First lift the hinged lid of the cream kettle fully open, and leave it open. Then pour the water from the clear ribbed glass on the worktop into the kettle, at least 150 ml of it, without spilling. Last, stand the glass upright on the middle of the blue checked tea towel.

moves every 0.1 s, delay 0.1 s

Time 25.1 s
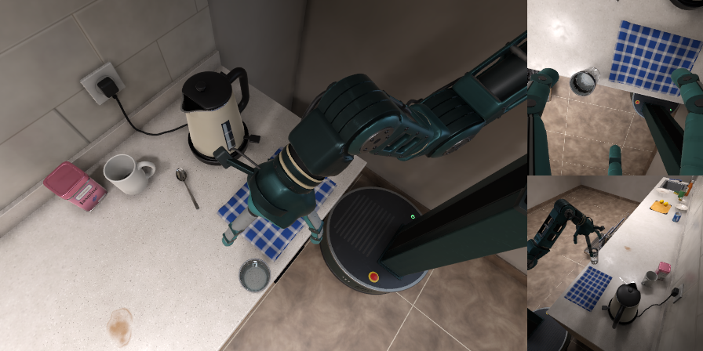C564 R501615287491600502585507553148t500416653i573542653m427542653e572596318

hold
R498499505500499500500t500506500i495497500m505497500
R494498512501498500500t500512500i490494500m510494500
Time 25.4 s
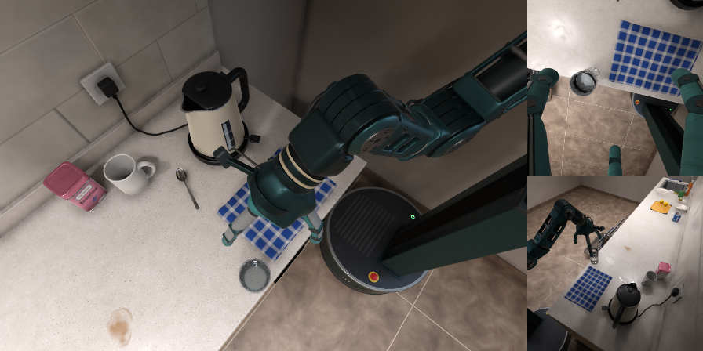C564 R501615287491600502585507553148t500416653i573542653m427542653e572596318

R490496520502497500500t500511500i490494500m510494500
R488495526502496499500t500509500i491495500m509495500
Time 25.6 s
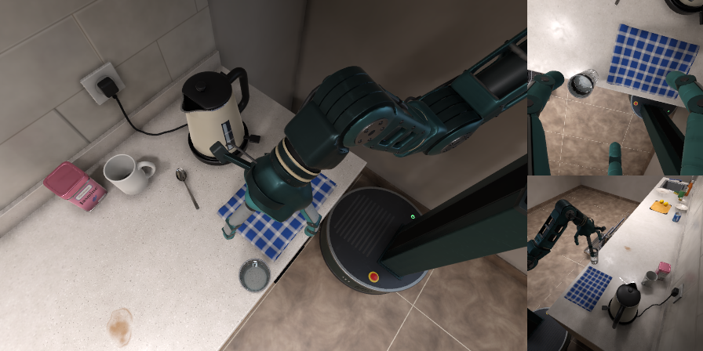C564 R500615290491600503584506554134t500425653i565538653m435538653e571595319

R487495529502495499500t500506500i491495500m509495500
R486494530502495500500t500505500i491495500m509495500
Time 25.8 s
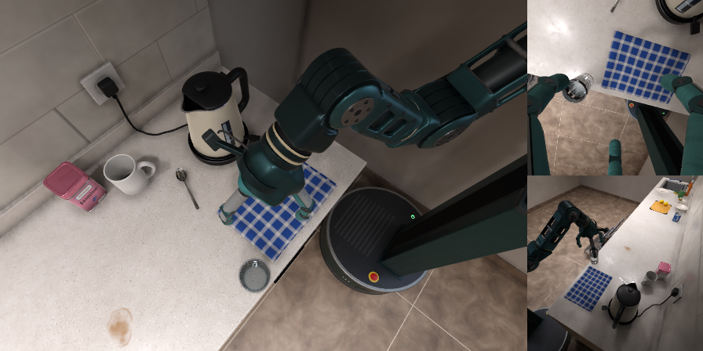C564 R497614298491600505581504558120t500431653i559534653m441534653e568594323

R486494530502495500500t500505500i491495500m509495500
R486495531502495500500t500507500i491495500m509495500
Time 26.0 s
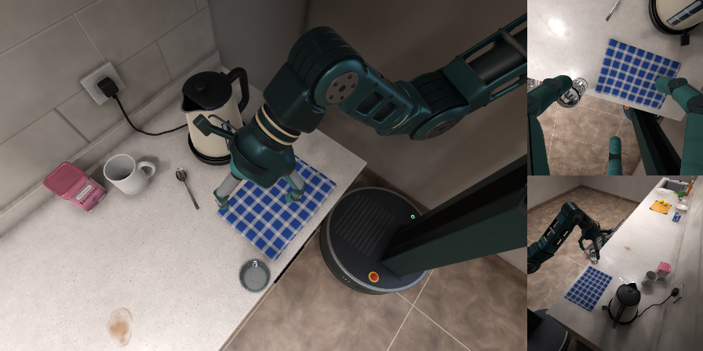C564 R494612304491599506579503561109t500434653i553531653m447531653e565592327

R486495531501495501500t500508500i491495500m509495500
R487495531501494501500t500508500i490494500m510494500
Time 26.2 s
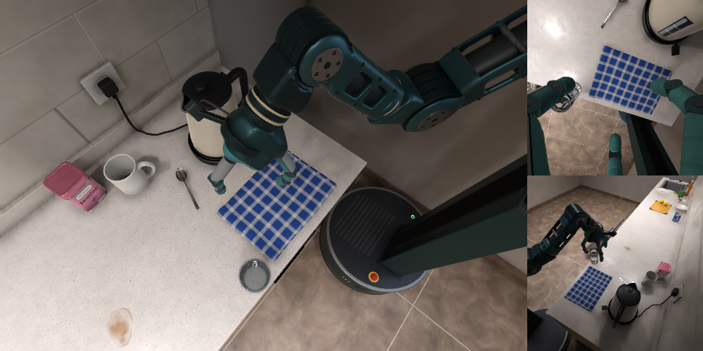C564 R492612309491599507577503563100t500438653i549528653m451528653e564592328

R487495531501495501500t500508500i490494500m510494500
R487495532501495501500t500508500i490494500m510494500
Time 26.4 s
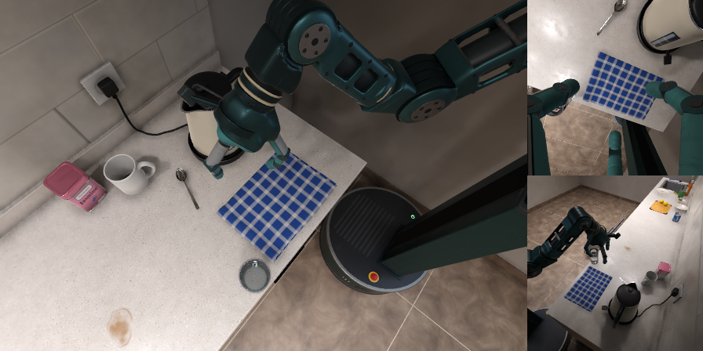C564 R488610318490599507574503567085t500444653i542524653m458524653e562590334

R487495531501495502500t500508500i489494500m511494500
R487495531500495502500t500509500i489494500m511494500
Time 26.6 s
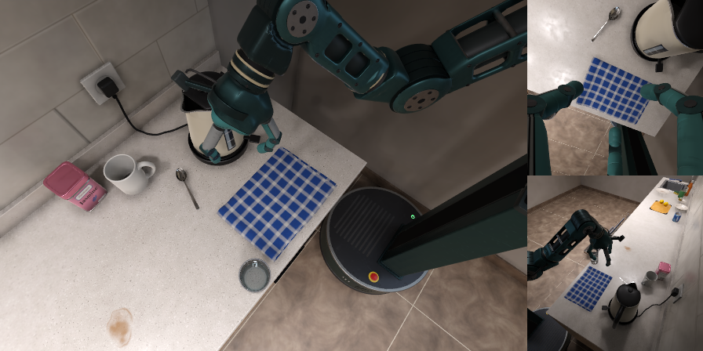C564 R486609324488599507571504570072t500449653i536521653m464521653e560589338

R487495531500495502500t500512500i490494500m510494500
R487493531500496502500t500512500i495497500m505497500
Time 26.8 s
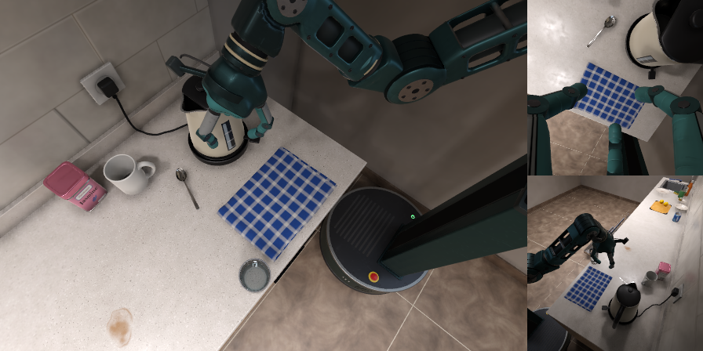C564 R483608331487599507569505573058t500456653i529517653m471517653e559587342

R487493531500496503500t500513500i496498500m504498500
R487493531500496503500t500502499i497498499m503498499
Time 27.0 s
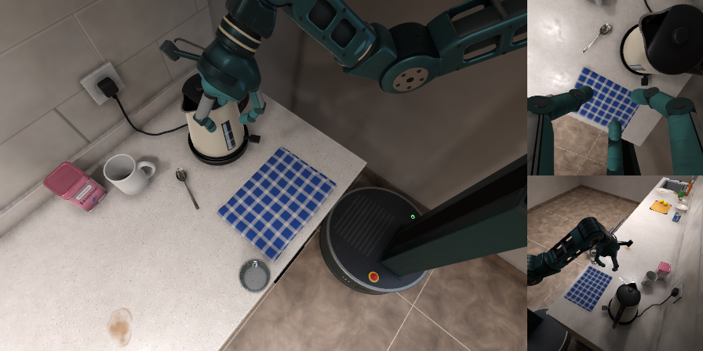C564 R480607338485599506566506575049t500464653i527516653m473516653e557585346

R487493530500496503500t500507498i488493496m512493496
R487493530499497503500t500504500i499500500m501500500
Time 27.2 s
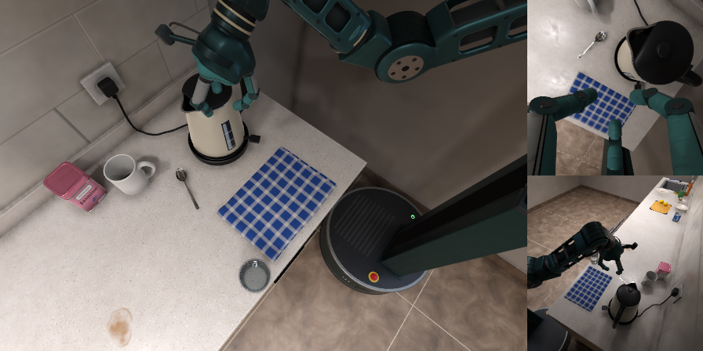C564 R477605344482598506564507577042t500465652i523513652m477513652e556583350

R487493531499497504500t500506499i495497498m505497498
R486494531500497504500t500513496i488493494m512493494
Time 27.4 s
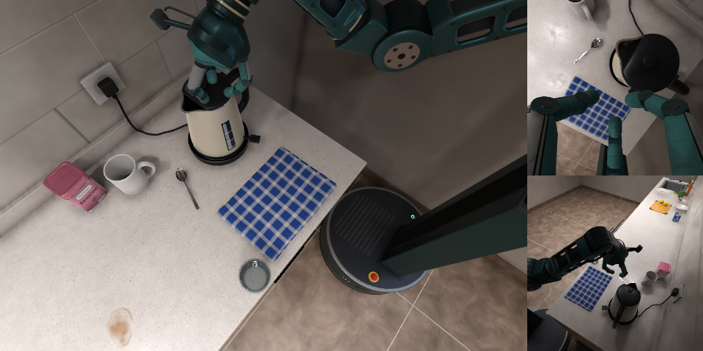C564 R475604349480598505563509577037t500469652i521512651m479512651e555581353

R485497529500497504500t500501500i504502501m496502501
R485500527500497503500
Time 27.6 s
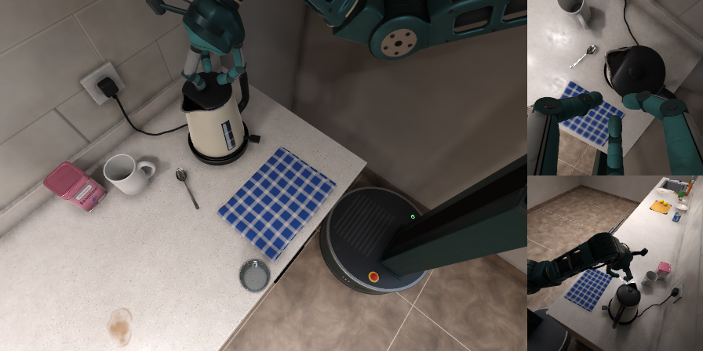C564 R472603356477597504560511579022t500476650i515509648m485509648e555579357

R487504521499498503500
R490508514t500498501
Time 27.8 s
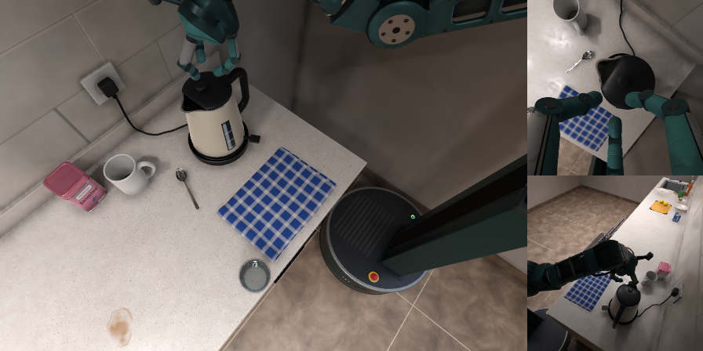C564 R469603362475597503558513580039t500471652i524514652m476514652e553574362

R494509508
hold
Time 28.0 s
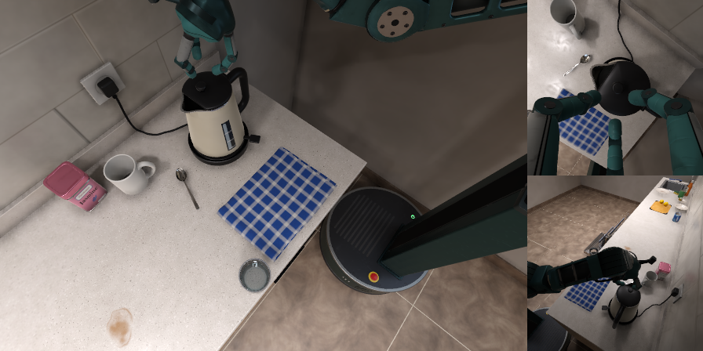C564 R467605364474597503558513580041t500471652i525514652m475514652e553574362

hold
hold
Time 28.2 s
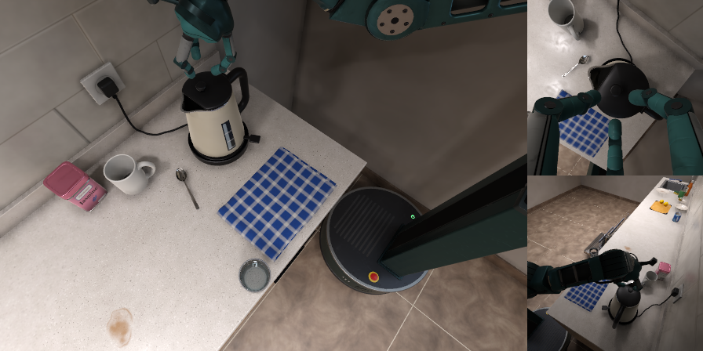C564 R467606364474597503558513580041t500471652i525514652m475514652e553573363

hold
R500508500
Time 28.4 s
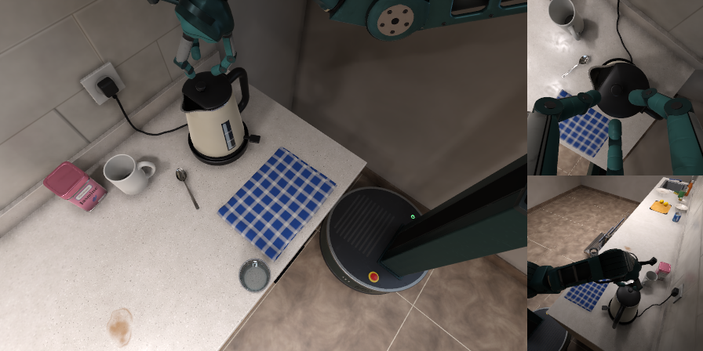C564 R467606364474597503558513580041t500471652i525514652m475514652e553573363

R498516501500500501500
R497523501
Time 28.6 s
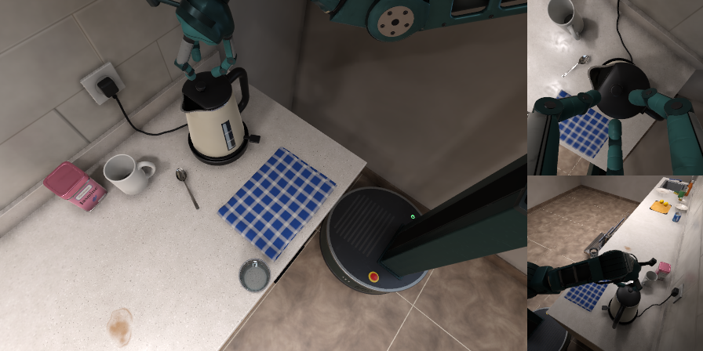C564 R467609364474596503558513580041t500471652i525514652m475514652e554575363

R496526501
R496525501
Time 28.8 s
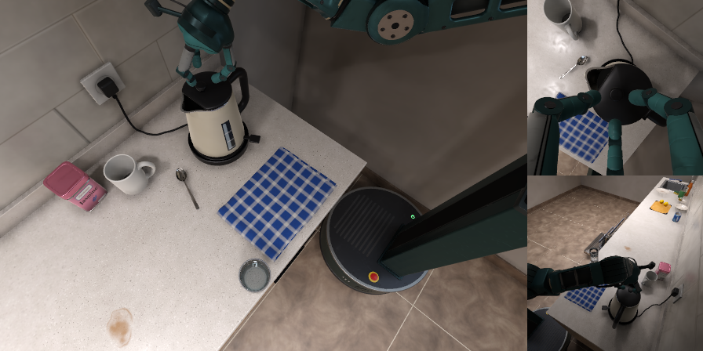C564 R466615365474596503558514580041t500471652i525514652m475514652e554576363

R495522501t500502500i498499500m502499500
R496517501t500501500
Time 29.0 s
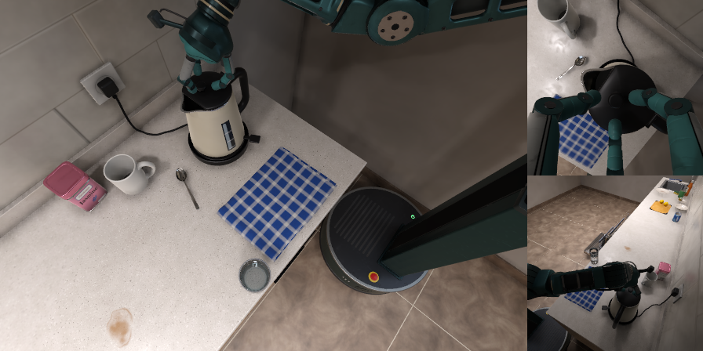C564 R465618365474596503558514580041t500471652i525514652m475514652e554576363

R497511501t500505499i493496498m507496498
R498506500t500503500i498499500m502499500
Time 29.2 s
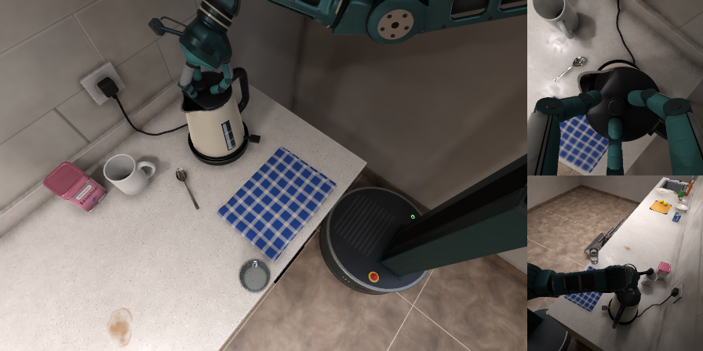C564 R464621365473596503558514580038t500472652i523514652m477513652e554575363

Rt500503499i496498498m503498499
R498504500t500507498i492495497m507496498
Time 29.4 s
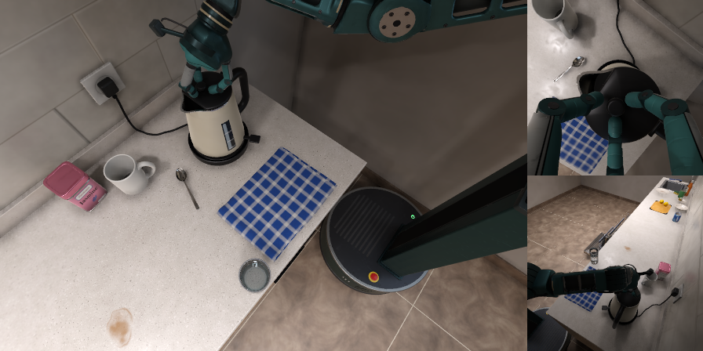C564 R464622365473596503558514580031t500475652i521512652m481511650e554574363

Rm506496498
Rt500507497i491495496m508496497
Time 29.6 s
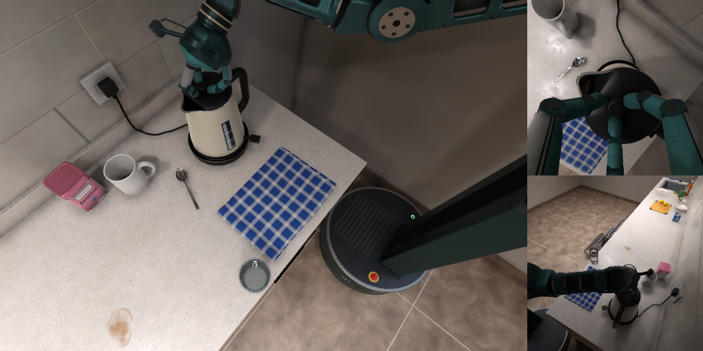C564 R464622365473596503558514580023t500479651i517510650m484509649e554574363

Rt500505498i492495497m506497498
Rt500506498i491495496m507496497
Rm507496498
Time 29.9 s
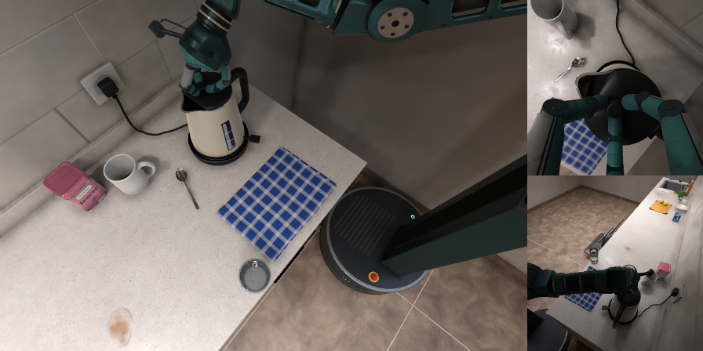C564 R464622365473596503558514580019t500481650i516509650m486508649e554575363

Ri491495496
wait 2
R500500500499500501500t500505498
R501498500498500502500
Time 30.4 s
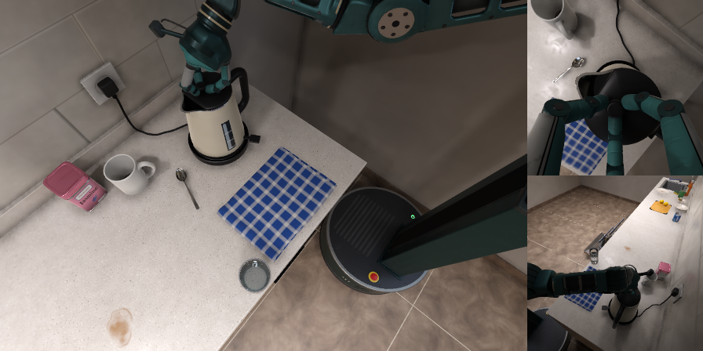C564 R464622365473596503558514580018t500482650i516509650m486508649e554575363

R501496501496500503500
R502493502495500503500
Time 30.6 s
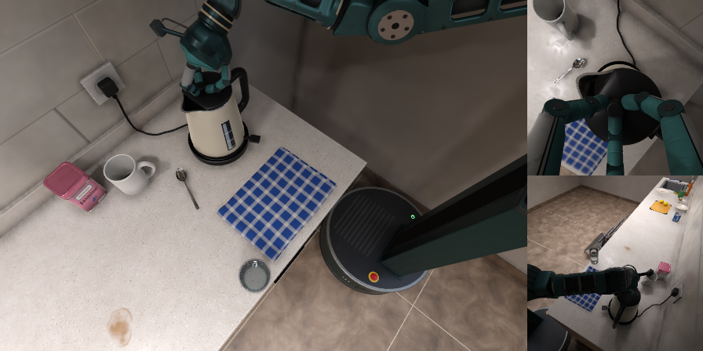C564 R464622365472596502558515580018t500482650i516509650m486508649e555576363

R503489504493501505500m507496496
R505487505492501506500
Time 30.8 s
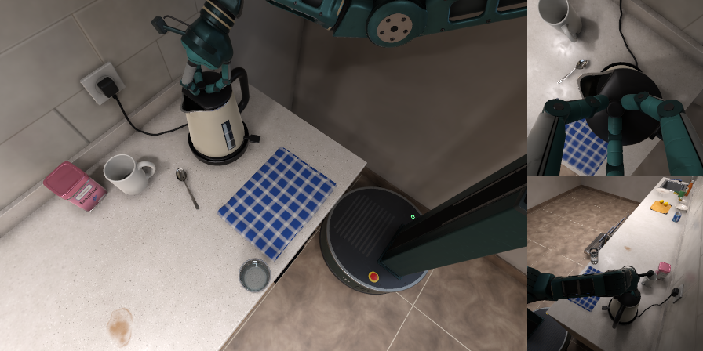C564 R464621365470595498558520579018t500482650i516509650m486508650e556578364

R505488506490501507500t500502499i493496497m506497497
R506489507490501507500t500501500i495497498m504498498
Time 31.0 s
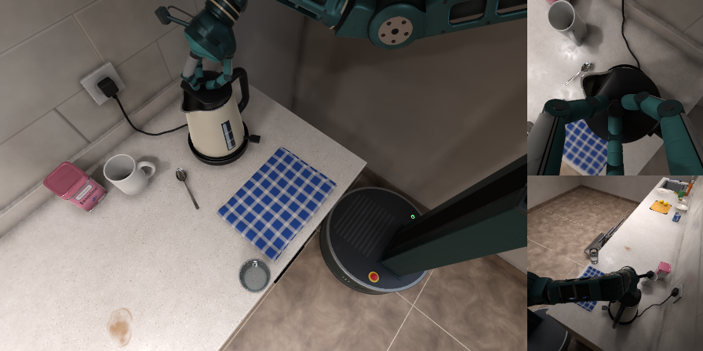C564 R465618366464593492557529577018t500482650i516509650m486508650e559582367

R507489507490502507500
R507490508489502507500m505498497
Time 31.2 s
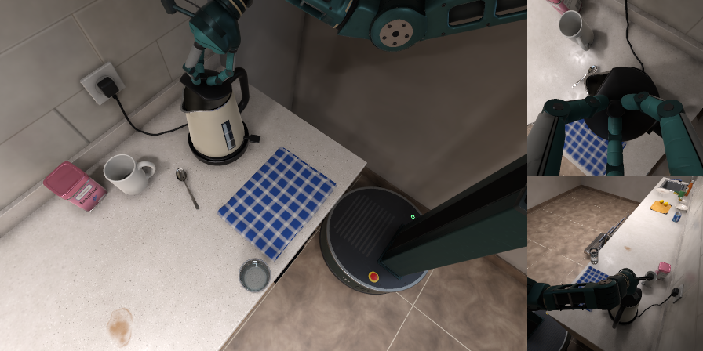C564 R466616367460591487556536575019t500482650i516509651m485508650e560584368

R508490509489501507500m505498497
R508491509490501507500m505498497
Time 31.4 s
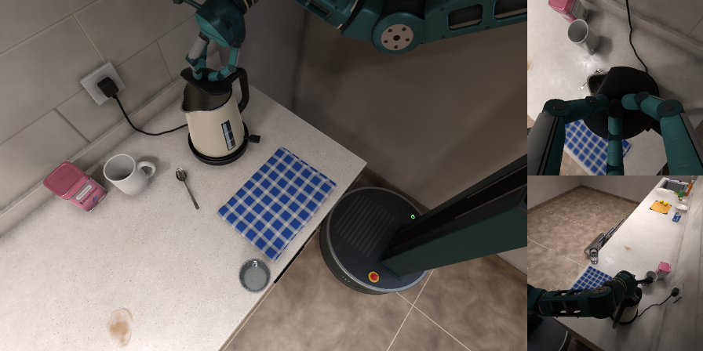C564 R468613369454586479555547570019t500481651i516509651m485508650e565588371

R508492509490501507500m505498497
R509493510489502507500m505498497
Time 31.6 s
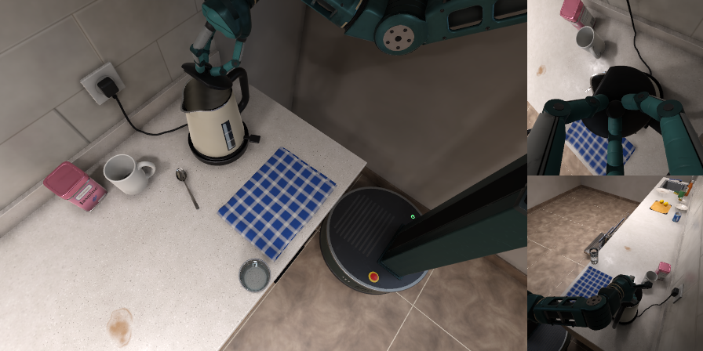C564 R469612371449582473552554566019t500482651i516509651m485509650e567591373

R510493510489502507500i494497497m506497497
R510494510489501507500t500502499i492496496m508496496
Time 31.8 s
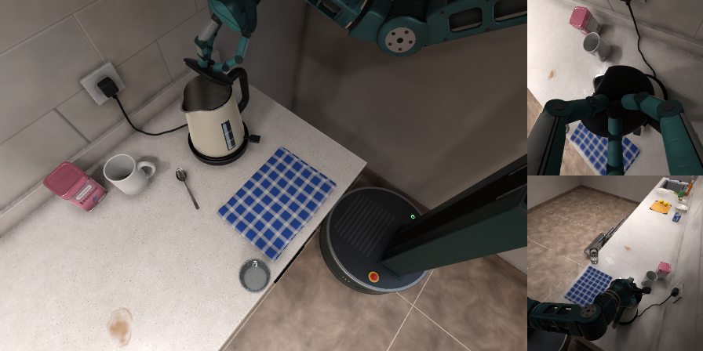C564 R471610373445578469551560562019t500482650i516509651m485509650e569592374

R510496510490501507500t500504498i492495496
R510496511490501507500i491495495
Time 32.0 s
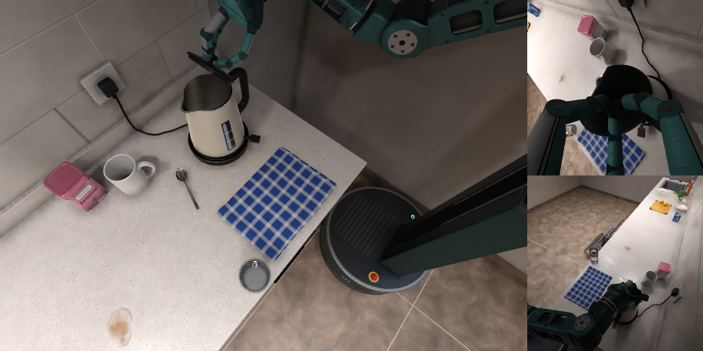C564 R473609375440570462547569555018t500483650i516509651m485509650e573596376

R510497511491501507500m508495496
R510498510491501506500
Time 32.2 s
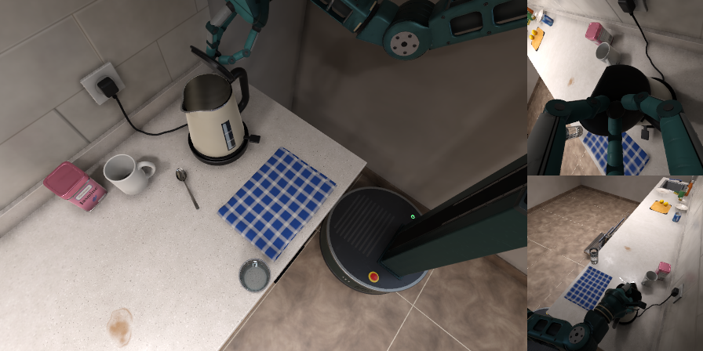C564 R475608377436564458543576549018t500484649i516509650m485509650e576598378

R509499509493501505500t500502499m509495495
R508500507494501504500i491495495
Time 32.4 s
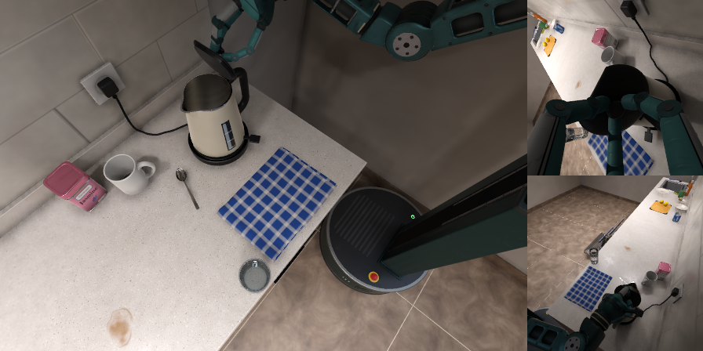C564 R476608379433560455541579545018t500484649i516509650m485509650e577598378

R506500506495501503500t500501500m510495495
R505500505496500502500
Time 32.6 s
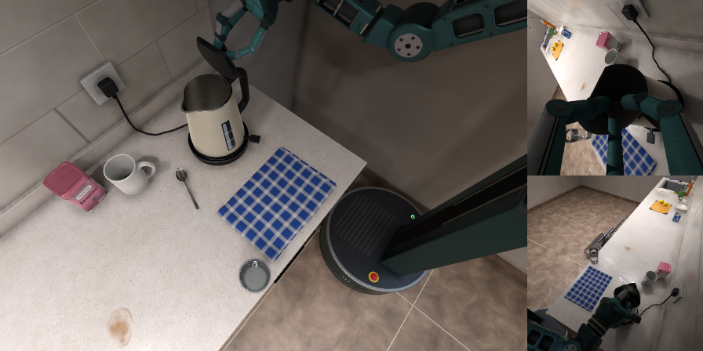C564 R477608380431555453538583541018t500484649i516509650m485509650e579600378

hold
R502499501
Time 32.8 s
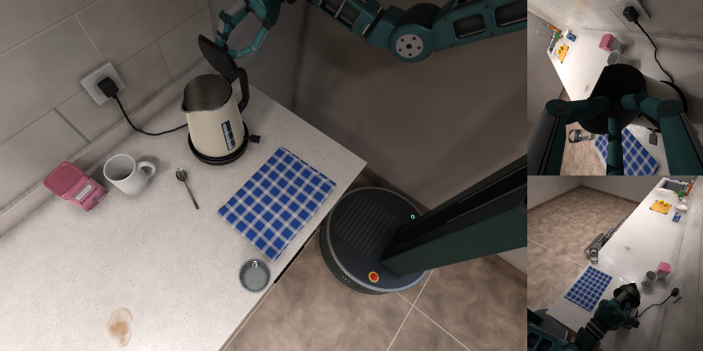C564 R478608381430552451537585538018t500484649i516509650m485509651e580600379

hold
hold
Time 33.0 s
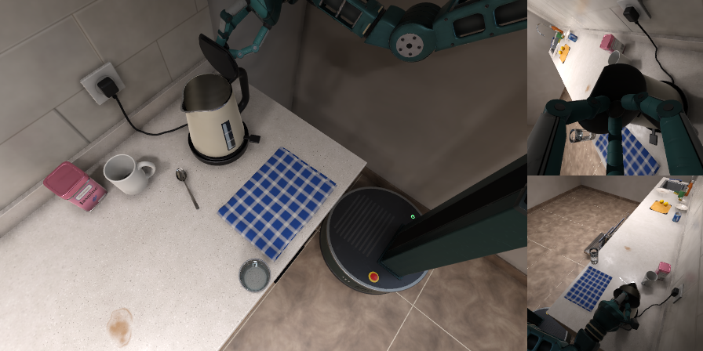C564 R478608381430552451537585538018t500484649i516509650m485509651e580600379

R502499501t500501500i495498498m505497498
R504498502t500501500i500500501m500500501
R505496503t500499500i501500500m499500500
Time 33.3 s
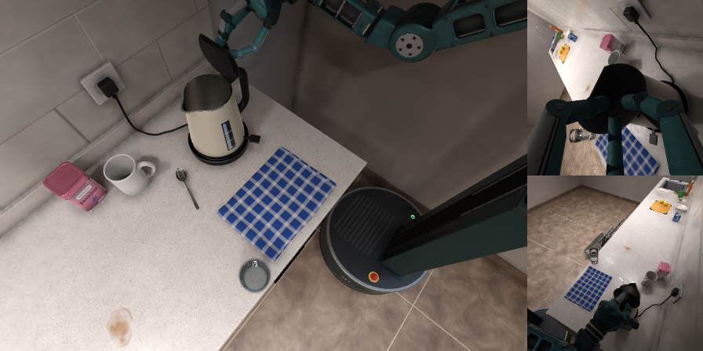C564 R478608381430552451537585538018t500484649i516509651m484509651e580600379

R507495504t500498499i501501499m499501499
R512493507t500498500i501501499m498501499
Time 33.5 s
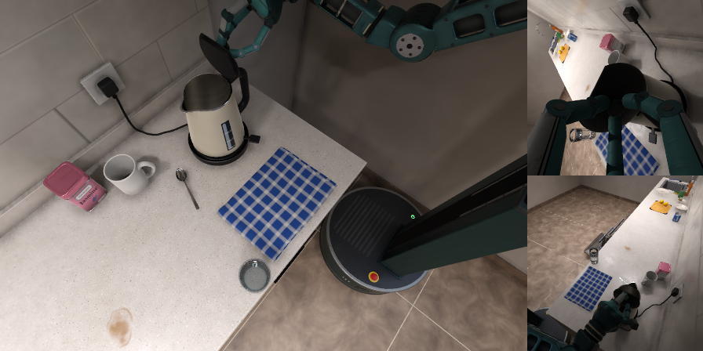C564 R479607382430552451537585538021t500483650i517510651m483510651e581600380

R518492507502500499500t500495501i504502500m496503500
R527494502505499497500t500493502i506503501m494503501
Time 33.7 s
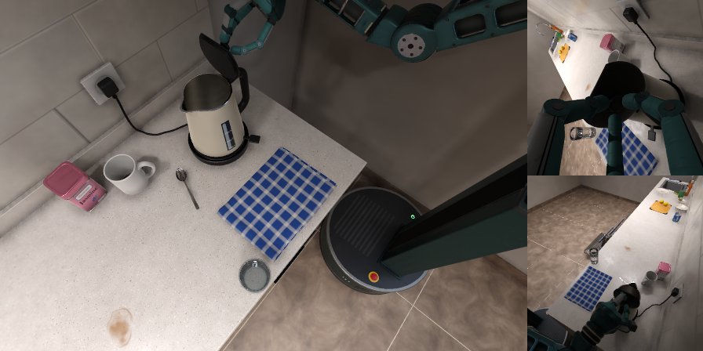C564 R481606383430552451537585538022t500482649i517510650m483510651e582601380

R534498495509496495500t500493502
R534503485513495493500t500490502i508505501m492505501
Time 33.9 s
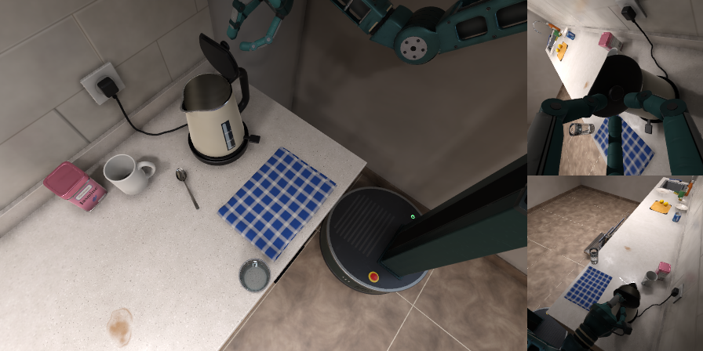C564 R487605384431555453538583541029t500478650i520512651m480512651e585603379

R531507476515494492500t500486501i511507501m488507501
R526509470516494492500t500483501i515508501m485509501
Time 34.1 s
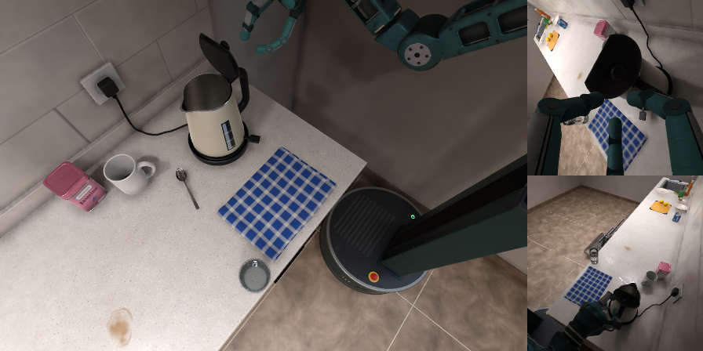C564 R496606380437565457541575552041t500471652i525515652m475514652e589608376

R522509468516493493500t500482500i516509500m484509500
R519509467517493494500t500482500i516509500m484509500
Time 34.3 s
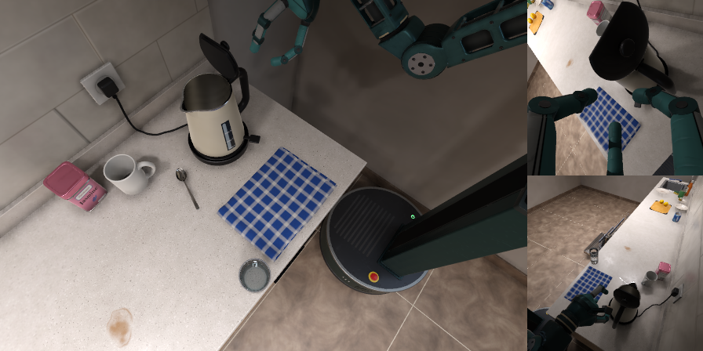C564 R500608375441571461543568560057t500463652i532518652m468518652e589609374

R517508466517493495500t500482500i516509500m484509500
R515506465517493496500t500482500i516509500m484509500
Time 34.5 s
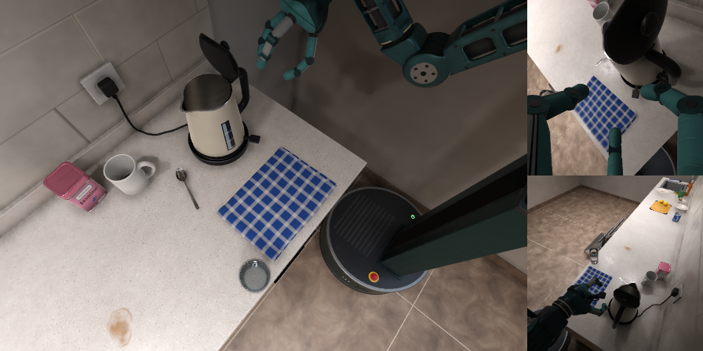C564 R505610368447578468542557570079t500451652i541524652m459524652e590611370

R513506465517492497500t500487500i512507500m488507500
R512505464517492498500
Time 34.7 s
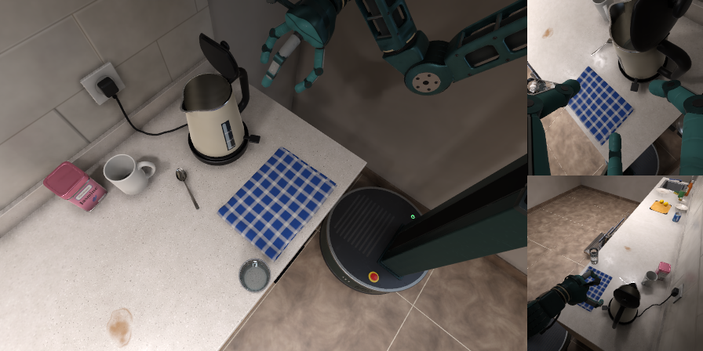C564 R508611361451584476540547579102t500440653i551529653m449530653e590612365

R511505464517492499500
R509504464517492500500
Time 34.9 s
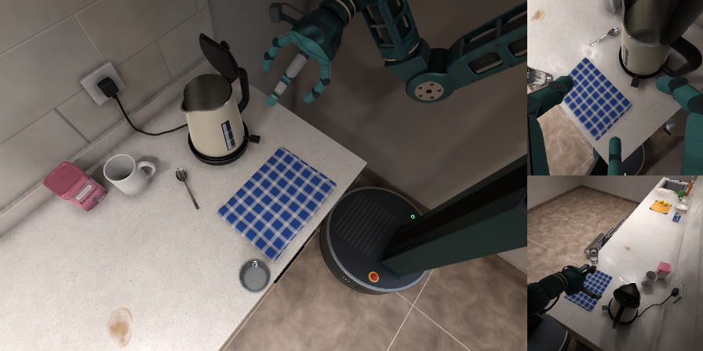C564 R511613351454588486535532588116t500433653i557533653m442533653e589613358

R508504464517492500500
R507504464517492501500
